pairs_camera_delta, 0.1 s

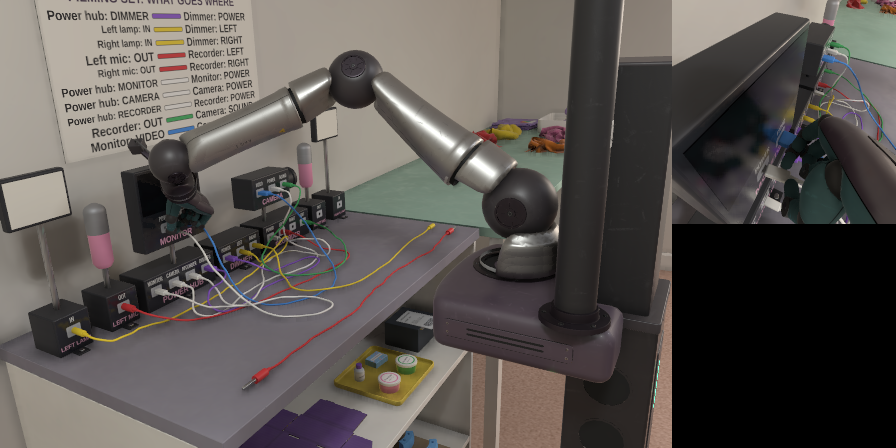R -334 13 1211, -42 78 47, 46 -26 85, 1, tips 6 36 107, 18 57 109, 6 45 63, -10 43 56, -22 42 51. Base. Camera 519, -5 -95 -30

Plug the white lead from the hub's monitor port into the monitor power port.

position x=-9 y=-3 z=+0 rotation rx=+0.0 ry=-0.4 rz=+0.1 grip=-1 thumb thumb_x=+15 thumb_y=+28 thumb_z=-21 index index_x=+7 index_y=-27 index_z=-22 middle middle_x=+0 middle_y=+0 middle_z=+0 ring ring_x=+0 ring_y=-1 ring_z=+0 little little_x=+1 little_y=-1 little_z=+1 | base forward=+0 left=+0 turn_left=+0.0
